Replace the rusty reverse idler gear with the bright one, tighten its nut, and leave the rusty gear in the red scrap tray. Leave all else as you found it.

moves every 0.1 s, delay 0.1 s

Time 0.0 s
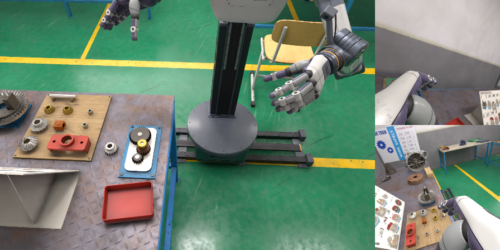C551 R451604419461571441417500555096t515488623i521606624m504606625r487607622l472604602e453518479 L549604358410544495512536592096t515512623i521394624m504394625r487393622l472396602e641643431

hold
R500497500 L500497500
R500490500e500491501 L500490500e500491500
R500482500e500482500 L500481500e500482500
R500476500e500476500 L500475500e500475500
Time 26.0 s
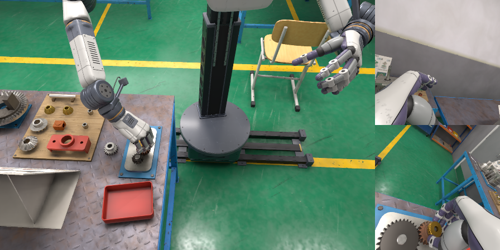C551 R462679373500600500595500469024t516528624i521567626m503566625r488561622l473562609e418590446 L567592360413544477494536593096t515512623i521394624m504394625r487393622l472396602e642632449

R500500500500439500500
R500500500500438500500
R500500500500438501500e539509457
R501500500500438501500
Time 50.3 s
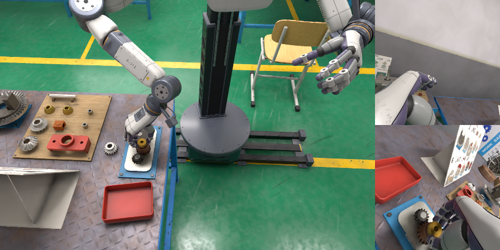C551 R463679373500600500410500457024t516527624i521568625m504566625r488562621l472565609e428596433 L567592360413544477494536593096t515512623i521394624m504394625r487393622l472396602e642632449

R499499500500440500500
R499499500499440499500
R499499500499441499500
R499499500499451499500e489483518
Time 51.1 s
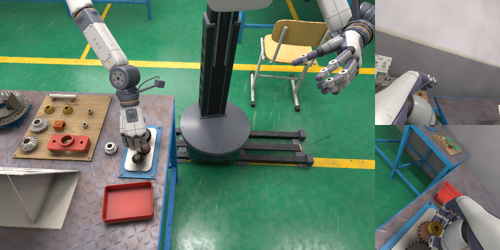C551 R463679373500600500524500403024t516529624i521568625m503566625r488562621l472564609e415583451 L567592360413544477494536593096t515512623i521394624m504394625r487393622l472396602e642632449

R500500500500478500500
R500500499500481500500
R499499499500482500500
R499499499500482500500i499490498m501493498
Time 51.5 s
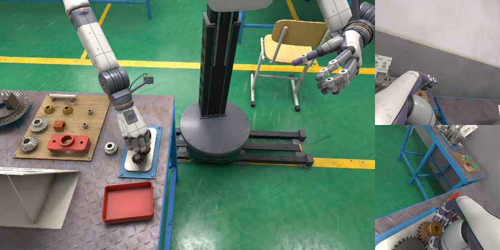C551 R462679373500600500552500414024t515528624i522568625m503566625r488562621l472564609e416580449 L567592360413544477494536593096t515512623i521394624m504394625r487393622l472396602e642632449

R500500500500481500500t500519494i499489497
R500500500500481500500t500523492i499487496m501491497e501512500
R500500500500474500500t500525491i499485496e502518500
R500499500500465500500t500519494i499489497m501492497
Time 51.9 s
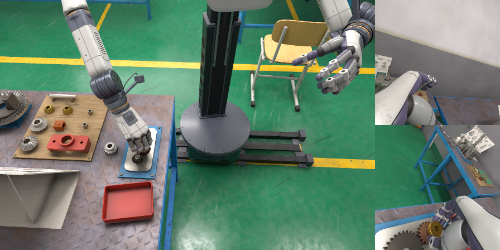C551 R462679373500600500571500429024t515528624i521568625m504566625r488562621l472564609e416582448 L567592360413544477494536593096t515512623i521394624m504394625r487393622l472396602e642632449

R500499500500458500500t500518494
R500500499500451500500t500521493i499488496
R501500500500445500500t500519494i499489497
R501499500500440500500t500521493i499488497
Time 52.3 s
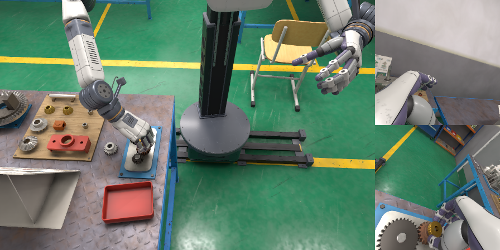C551 R462679373500600500597500474024t515528624i521568625m504566625r488562621l472564609e420589443 L567592360413544477494536593096t515512623i521394624m504394625r487393622l472396602e642632449

R501499500500439500500t501524491i500487496m501491497e535512456
R501499500501439501500t501526491i500486496
R501498500500439501500
R501497500500439501500t502525491e536501466
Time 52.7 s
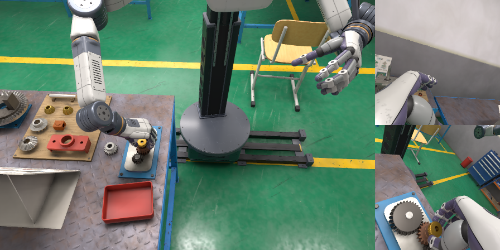C551 R462678373501600499586500551024t514528624i522567625m504566625r488562621l472564609e432594428 L567592360413544477494536593096t515512623i521394624m504394625r487393622l472396602e642632449

R501496500500442501500
R501496500501461502500
R500498500501483502500t504526491
hold
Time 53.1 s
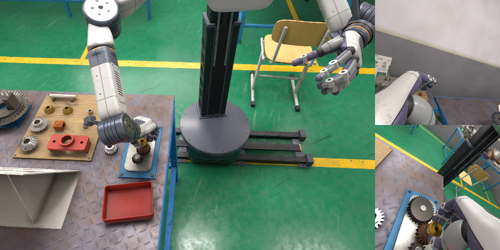C551 R463677373501600500531500595024t514528624i522567625m504567626r488562621l472564609e443595418 L567592360413544477494536593096t515512623i521394624m504394625r487393622l472396602e642632449

Rt503518494i498490497m500492497
Rt503517495i498491497
hold
R500498500i499490497
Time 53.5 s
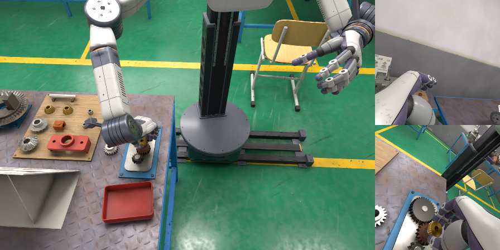C551 R462677373500600501528499596024t515528624i521568625m504566626r488562621l472564609e444595417 L567592360413544477494536593096t515512623i521394624m504394625r487393622l472396602e642632449

R499491501
R496484504499502500500
R488484511499513500500
R479489518500527500500t501519494i500489497
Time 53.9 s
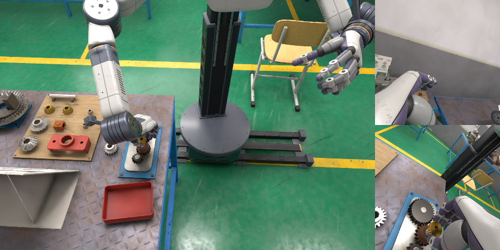C551 R462674373500600500529500596025t516528624i521568625m504566625r488562621l472564609e442593418 L567592360413544477494536593096t515512623i521394624m504394625r487393622l472396602e642632449

R474495522501539500500t501521493i500487496e462491537
R474498522500546499500t502524492i499486496m501491497e461490541
R476499521500549499500t502525491i499485496
R478499520500549500500
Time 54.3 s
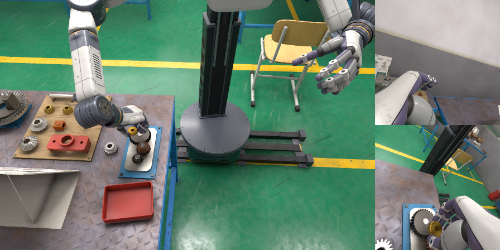C551 R453672381500600500568500573024t515528624i522568625m504566626r488562621l472564609e428590431 L567592360413544477494536593096t515512623i521394624m504394625r487393622l472396602e642632449

R479499520500550500500
R479499520499550500500
R477500520499550499500
R476500521499549499500
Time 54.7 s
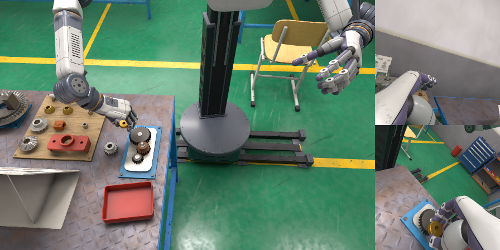C551 R445671388499600500599501515024t515529624i522568625m504567626r488562621l472564609e415585451 L567592360413544477494536593096t515512623i521394624m504394625r487393622l472396602e642632449

R473502523500549500500
R473505525500545500500
R479517519500530500500
R488529511500514500500
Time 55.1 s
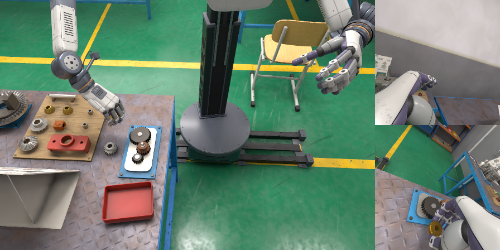C551 R435672397500600500588500453024t515529624i522568625m504567626r488562621l472564609e409576470 L567592360413544477494536593096t515512623i521394624m504394625r487393622l472396602e642632449

R496539503500504500500
R499540500
R499536500
R500528501
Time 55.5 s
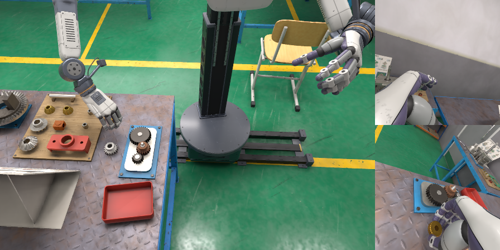C551 R432685399500600501581500442024t515529624i522568625m504567626r488562621l472564609e410579468 L567592360413544477494536593096t515512623i521394624m504394625r487393622l472396602e642632449

R500520501
R500513501
hold
hold
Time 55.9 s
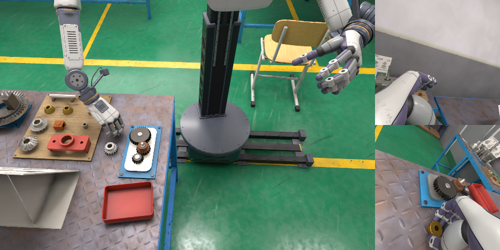C551 R432694400500600500581500442024t515529624i522568625m504567626r488562621l472564609e411584463 L567592360413544477494536593096t515512623i521394624m504394625r487393622l472396602e642632449

hold
Rt502518494i499488496m500492497
Rt500506499i500496499m500497499
Rt500499500i500501500m500501500r500501500l500501500
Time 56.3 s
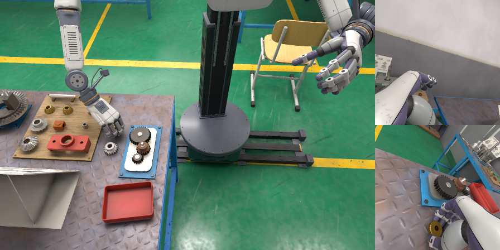C551 R432694400500600500581500442024t515529624i522568625m504567626r488562621l472564609e411584463 L567592360413544477494536593096t515512623i521394624m504394625r487393622l472396602e642632449

Rt500497500i500503500m500503500r500504500l500504500
R500500500t500496500i500505500m500505500r500506500l500506500
Rt500490500i499510500m500510499r500512500l500513500
Ri499506500m500507499r500511500l500512500
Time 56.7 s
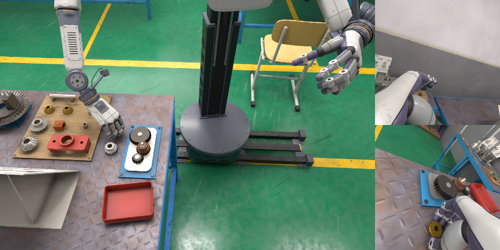C551 R432694400500600500581500442031t515525624i522571625m504570626r487566621l472567609e411584463 L567592360413544477494536593096t515512623i521394624m504394625r487393622l472396602e642632449

Rt500495500i499502500
hold
hold
hold
hold
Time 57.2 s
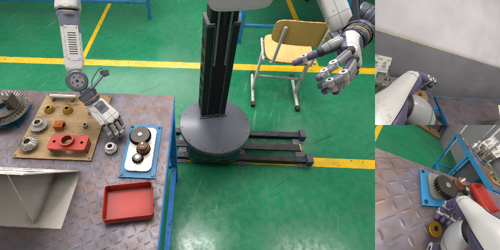C551 R432694400500600500581500442045t515517624i521576625m504577625r487577621l472579609e411584463 L567592360413544477494536593096t515512623i521394624m504394625r487393622l472396602e642632449

R500498500
R500487500
R500474500
R500461500
R502455499
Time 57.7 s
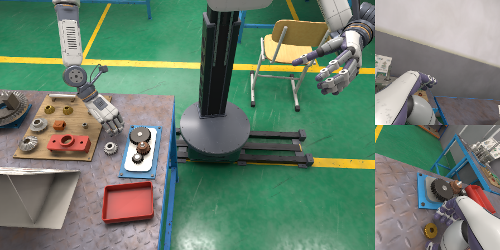C551 R432688400500600500581500442045t515517624i521576625m504577625r487577621l472579609e410581465 L567592360413544477494536593096t515512623i521394624m504394625r487393622l472396602e642632449

R507456494500502500500
R514463487500504500500
R527478476500511500500
R537491467500518500500
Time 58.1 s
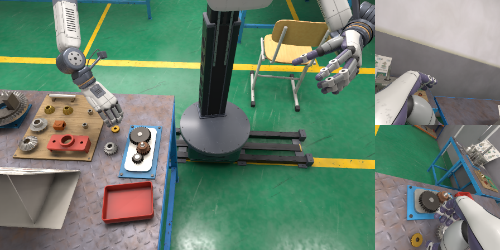C551 R435672397500600500579500439045t515517624i521576625m504577625r487577621l472579609e409575473 L567592360413544477494536593096t515512623i521394624m504394625r487393622l472396602e642632449

R540499467500521500500
R535500470500520499500
R531500474500518499500
R531500473500517500500
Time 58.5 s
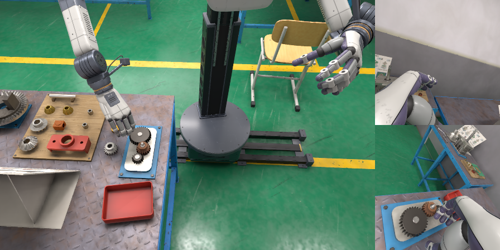C551 R449672384500600500561500421045t515517624i521576625m504577625r487577621l472579609e410578467 L567592360413544477494536593096t515512623i521394624m504394625r487393622l472396602e642632449

R534500471500517500500
R529504474499514500500
R520511482499509500500
R509518492
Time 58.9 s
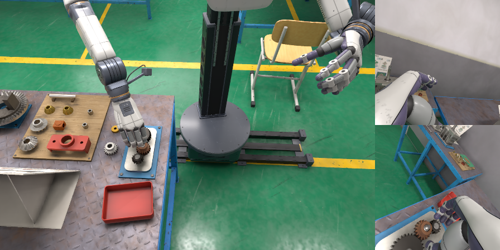C551 R461672374500600500544500410045t515517624i521576625m504577625r487577621l472579609e412584458 L567592360413544477494536593096t515512623i521394624m504394625r487393622l472396602e642632449

R503520497
R500521500
R500521501
R499516500
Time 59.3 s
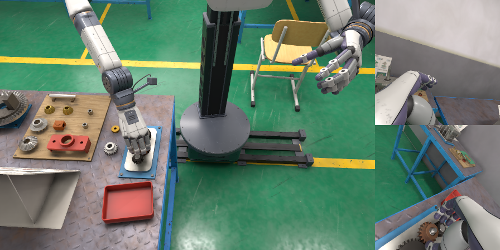C551 R463680373500600500542500409045t515517624i521576625m504577625r487577621l472579609e415588454 L567592360413544477494536593096t515512623i521394624m504394625r487393622l472396602e642632449

hold
hold
hold
hold
Rt500501500i500499500m500499500r500499500
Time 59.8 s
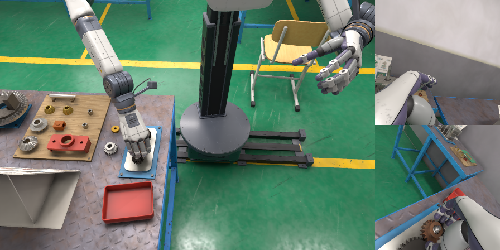C551 R463683373500600500542500409045t515517624i521576625m504577625r487577621l472579609e415590453 L567592360413544477494536593096t515512623i521394624m504394625r487393622l472396602e642632449

R500500499t500505500i500496500m500496500r500495500l500496500
Ri500496500
R500500499t500504500i500496500m500496500r500495500l500496500
Rt500503500i500496500m500496500r500496500l500496500
Rt500503500i500496500m500496500r500496500l500496500
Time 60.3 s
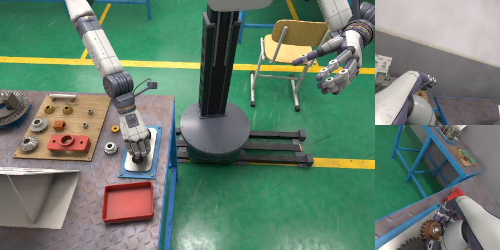C551 R463683373500600500542500409036t515522624i521572625m504573625r488572621l472575609e415590453 L567592360413544477494536593096t515512623i521394624m504394625r487393622l472396602e642632449

Rt500503500i500496500m500496500r500496500l500495500
Rt500503500i500496500m500496500r500496500l500495500
Rt500504500i500496500m500496500r500496500l500495500
Rt500499500i500501500m500496500r500496500l500494500
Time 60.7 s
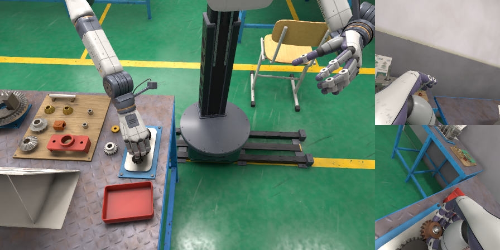C551 R463683373500600500542500409029t515524624i521568625m504568625r488567621l472569609e415590453 L567592360413544477494536593096t515512623i521394624m504394625r487393622l472396602e642632449

Rt500505499i500497499m500499500l500496500
Rt501516496i500492498m500497499
R500498500t502521494i500489497m500496498
R500490500
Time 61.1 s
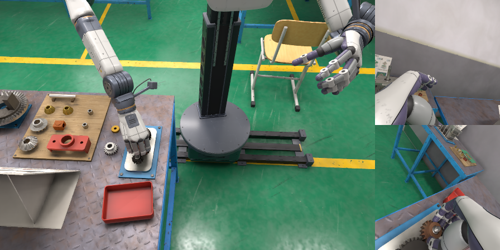C551 R463683373500600500542500409026t515526624i521567625m504566625r488563621l472564609e415590453 L567592360413544477494536593096t515512623i521394624m504394625r487393622l472396602e642632449

R500480499t501519495i499488497m501493498r500498500
R500472499t501521494i499487497
R500470499t502524492i499485496m501492497
R500470498t502526491i499484495m500491496
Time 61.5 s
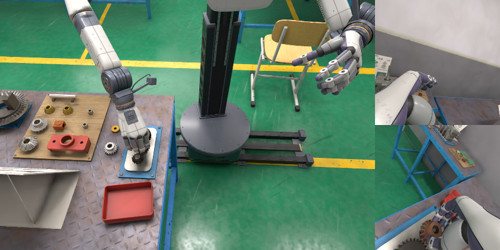C551 R463677373500600500542500409025t516527624i522567625m504567626r488561621l472564609e414588455 L567592360413544477494536593096t515512623i521394624m504394625r487393622l472396602e642632449

R500472495
R498478483500501500500
R495484469500502500500e506501484
R493492453500504500500e513507470
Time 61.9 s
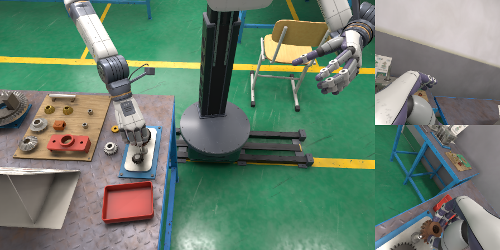C551 R462667370500600500542500409024t515528624i522567625m503566625r488561621l472564609e413585456 L567592360413544477494536593096t515512623i521394624m504394625r487393622l472396602e642632449

R491497443500506500500
R490500438500507500500
R489499437500507500500
R490500439500506500500
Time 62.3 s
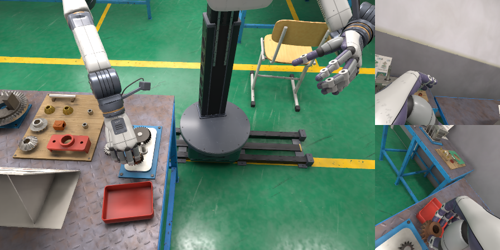C551 R459665350500600500536500407024t515528624i522567625m503566625r488561621l472564609e420589443 L567592360413544477494536593096t515512623i521394624m504394625r487393622l472396602e642632449

R491504444499505500500
R494514461499503501500
R496523478499502501500
R498528493
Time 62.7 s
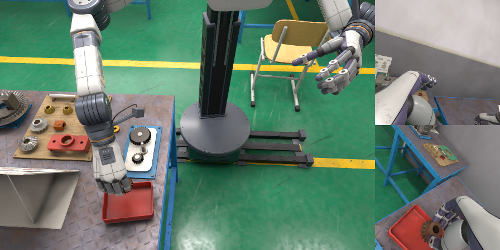C551 R456667329501600500530500405024t515528624i522567626m503567625r488561621l472564609e432595428 L567592360413544477494536593096t515512623i521394624m504394625r487393622l472396602e642632449

R498526498
R499516500e505505497
R500507500
hold
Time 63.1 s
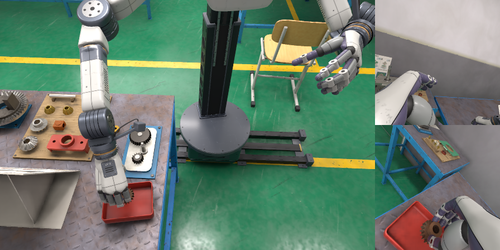C551 R455677327500600500529500404024t515528624i522567625m503567625r488561621l472564609e436600426 L567592360413544477494536593096t515512623i521394624m504394625r487393622l472396602e642632449

hold
hold
hold
R500509500
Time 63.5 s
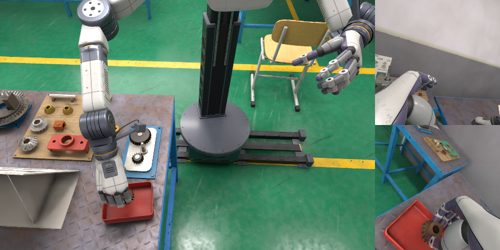C551 R455677327500600500529500404024t515528624i522567625m503567625r488561621l472564609e436600425 L567592360413544477494536593096t515512623i521394624m504394625r487393622l472396602e642632449

R500519500
R501527501
R501525500
R500519500
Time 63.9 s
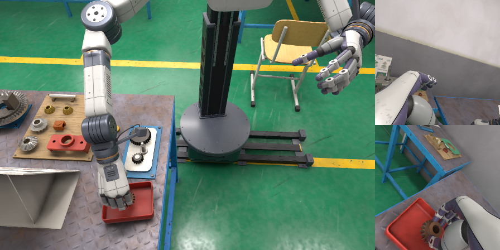C551 R455683327500600500529500404024t515528624i522567625m503567625r488561621l472564609e439603425 L567592360413544477494536593096t515512623i521394624m504394625r487393622l472396602e642632449

R500511500
R500504500
hold
hold
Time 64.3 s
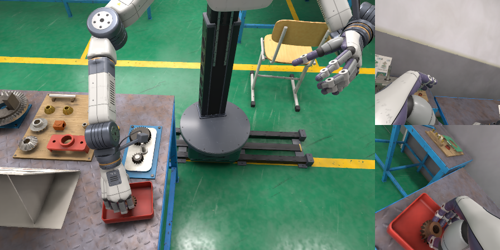C551 R455689327500600500529500404024t515528624i522567625m503566625r488561621l472564609e442607424 L567592360413544477494536593096t515512623i521394624m504394625r487393622l472396602e642632449

hold
R500501500t501513497i499492498m501495499
Rt500501500i500500501m500500501
Rt500498500i500502500m500502500r500502500l500502500
Rt500497500i500504500m500504500r500505500l500505500
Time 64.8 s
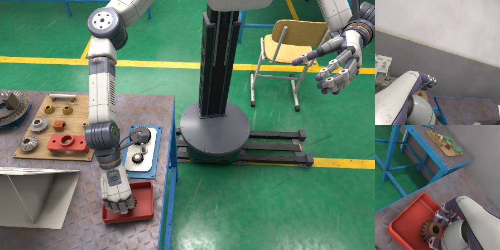C551 R455689327500600500529500404026t515527624i522568626m503567626r488561621l472564609e442607424 L567592360413544477494536593096t515512623i521394624m504394625r487393622l472396602e642632449

Rt500490499i500510499m500510499r500515500l500513500
Rr500512500l500512500
Rt500494500i500504500m500505500r500509500l500509500
hold
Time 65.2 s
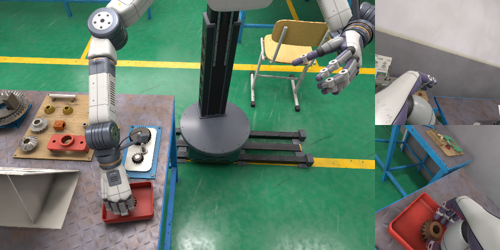C551 R455689327500600500529500404043t515518624i522577625m503576625r488573621l472575610e442607424 L567592360413544477494536593096t515512623i521394624m504394625r487393622l472396602e642632449

Rt500500501i499499500m501499500
Rt500501500
R500492500t500501500
R500479500
R499465501
